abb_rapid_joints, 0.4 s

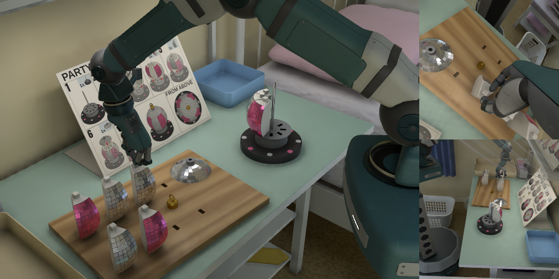R joints 22 55 75 60 -160, 597 -239 149, 33 -35 -88, -67 56 -48, 0, tips 17 44 119, 17 68 107, 6 43 74. Torso joints 691. Base. Camera 351 735 833, 5 -84 -55, -100 -5 -1
MoveAbsJ [21.5,54.5,74.7,59.5,-159.7], vmax, fine, tool0;
g_MoveTo 0.0;
Set_thumb [16.9,43.7,119.4];
Set_index [17.1,68.1,107.4];
Set_middle [6.1,43.5,74.3];
Set_torso [690.6];
Set_base [0.0,0.0,0.0];

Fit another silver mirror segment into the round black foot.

MoveAbsJ [21.4,55.6,74.8,58.4,-160.1], vmax, fine, tool0;
Set_thumb [15.8,41.1,122.0];
Set_index [17.2,67.7,107.2];
Set_middle [6.1,43.6,74.1];
